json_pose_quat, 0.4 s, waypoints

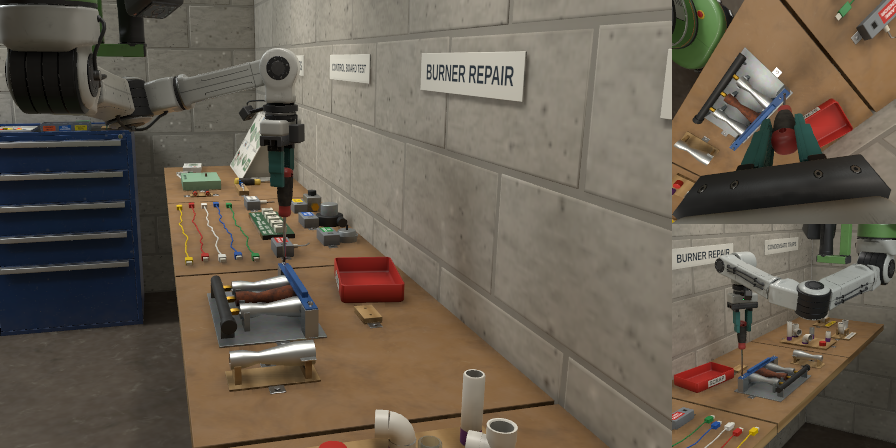R 719 240 241, 0 0 -100, 59 80 0, 31. Base. Camera 476 -1125 481, 25 94 -23, 97 -25 1
{"arm": {"position": [0.719, 0.240, 0.241], "rotation": [0.003, 0.312, 0.950, 0.000], "gripper": 0.031}, "base": [0.000, 0.000, 0.000]}

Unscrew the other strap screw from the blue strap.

{"arm": {"position": [0.720, 0.238, 0.238], "rotation": [0.002, -0.163, 0.987, 0.001], "gripper": 0.000}}
